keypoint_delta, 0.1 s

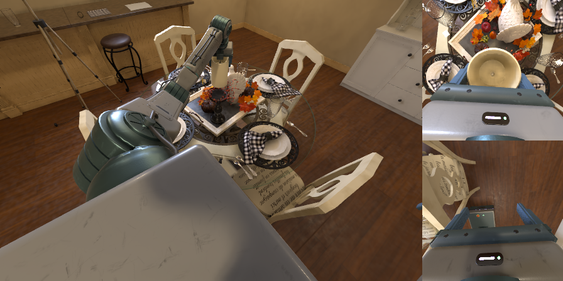R 687 535 108, 0 100 0, 57 0 -82, 110. L 45 447 861, 2 93 37, 100 0 -7, 91. Camera 1618, 0 79 61, 100 0 0

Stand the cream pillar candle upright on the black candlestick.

R499499499501500500501501500 L500511499489500502509500501
